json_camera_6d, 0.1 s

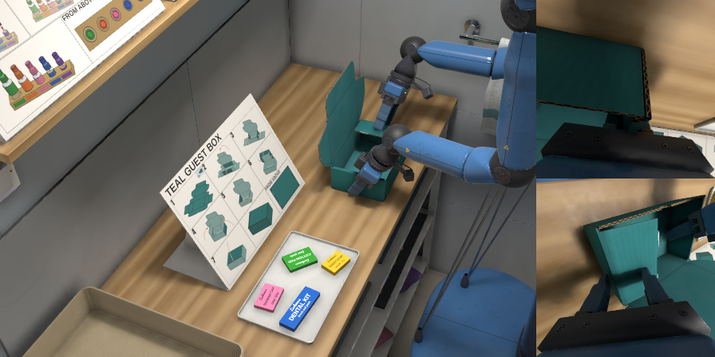R 323 -154 2006, -35 89 29, -40 14 -90, 55. L 236 27 1905, -37 55 75, -43 61 -66, 13. Base. Camera 1309, -6 -75 -66
{"right": {"position": [0.323, -0.154, 2.006], "rotation": [0.847, 0.430, -0.311, -0.403, 0.140, -0.904], "gripper": 0.055}, "left": {"position": [0.236, 0.027, 1.905], "rotation": [0.825, 0.565, -0.013, -0.430, 0.613, -0.662], "gripper": 0.013}, "base": [0.000, 0.000, 0.000]}

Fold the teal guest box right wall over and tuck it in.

{"right": {"position": [0.321, -0.152, 2.007], "rotation": [0.845, 0.437, -0.307, -0.403, 0.143, -0.904], "gripper": 0.055}, "left": {"position": [0.236, 0.032, 1.908], "rotation": [0.814, 0.580, -0.001, -0.436, 0.611, -0.661], "gripper": 0.004}, "base": [0.000, 0.000, -0.001]}
